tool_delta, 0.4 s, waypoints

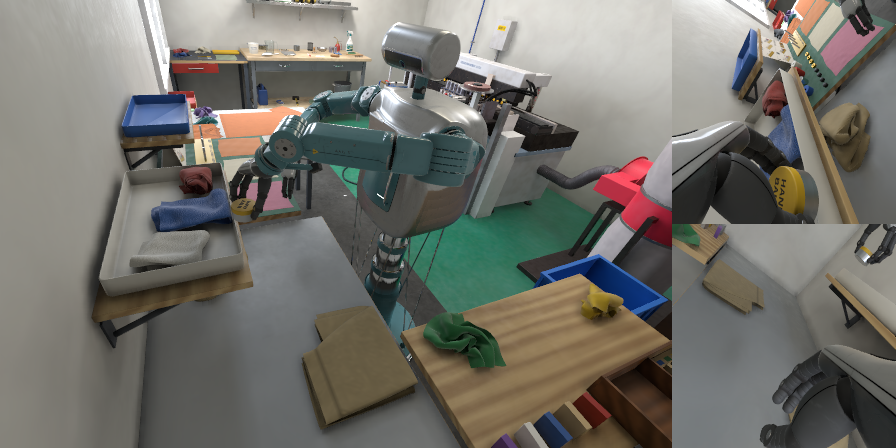R -133 667 1086, -1 99 -10, -14 -11 -99, 24, tips 15 27 124, 21 66 125, 4 67 125. L -175 420 613, -25 94 -23, 67 0 -74, 49, tips 15 -13 124, 21 -76 125, 4 -78 125. Base. Camera 860, 4 59 80, 100 -7 0

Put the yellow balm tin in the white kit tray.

R500500500500500499501t500499500i500499500m500501500 L459492513499500498486t501482498i499512498m500506499 B501501500
